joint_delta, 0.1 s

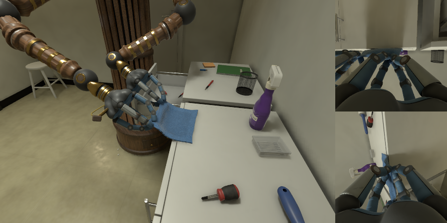R joints 72 72 -120 97 27 -2 -96, 771 -310 836, 73 49 -47, -67 39 -63, 0, tips 0 -7 178, 9 4 178, -2 10 181, -21 1 178. L joints -17 68 -110 76 22 -105 82, 664 -200 841, 82 34 -47, -58 53 -63, 2, tips 0 7 181, 13 0 181, 0 -14 181, -16 -3 181. Torso joints 352. Camera 1188 -504 1223, -67 45 -59, 56 83 -1

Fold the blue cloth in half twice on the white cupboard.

R545539477538505524504500t500531476i458496464m501453459r542499468 L458502524494512465502498t500481489i473500483m500527483r528503484
